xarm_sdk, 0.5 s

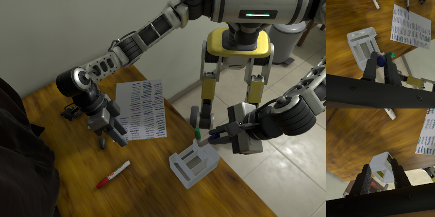R 552 -378 194, 20 43 -88, -88 -31 -35, 40. L 539 -119 225, -10 -61 -79, -96 -15 24, 15. Camera 816 -174 766, -54 -15 -83, -15 99 -7
right.set_servo_cartesian([552.2, -378.5, 193.7, -158.2, 18.2, -63.6])
right.set_gripper_position(307)
left.set_servo_cartesian([539.2, -119.0, 225.0, 163.0, -34.8, -71.3])
left.set_gripper_position(114)

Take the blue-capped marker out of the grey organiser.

right.set_servo_cartesian([527.4, -327.9, 280.6, -148.9, 43.4, -78.0])
left.set_servo_cartesian([543.2, -210.2, 297.8, 186.1, -58.7, -95.1])
left.set_gripper_position(2)
